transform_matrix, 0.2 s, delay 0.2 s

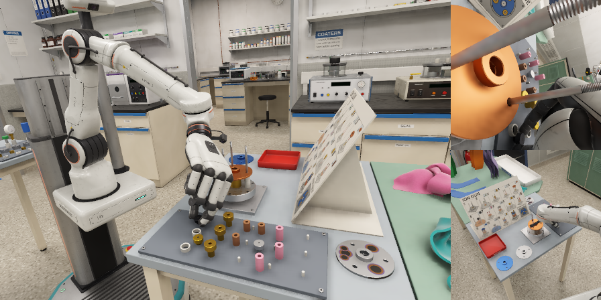R 629 23 23, -8 -49 -87, 98 -19 2, 6, tips 21 46 177, 22 86 179, 9 62 105, -14 57 94, -31 56 84. Base. Camera 1050 -327 373, -64 70 -33, 75 65 -7
matrix: 0.171 0.982 -0.081 0.629 0.848 -0.188 -0.495 0.023 -0.501 0.016 -0.865 0.023; gripper: 0.006; thumb: 0.021 0.046 0.177; index: 0.022 0.086 0.179; middle: 0.009 0.062 0.105; ring: -0.014 0.057 0.094; little: -0.031 0.056 0.084
base: 0.000 0.000 0.000

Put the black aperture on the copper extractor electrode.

gripper: 0.000; thumb: 0.022 0.059 0.174; index: 0.024 0.074 0.175; middle: 0.009 0.062 0.100; ring: -0.014 0.057 0.090; little: -0.030 0.057 0.080
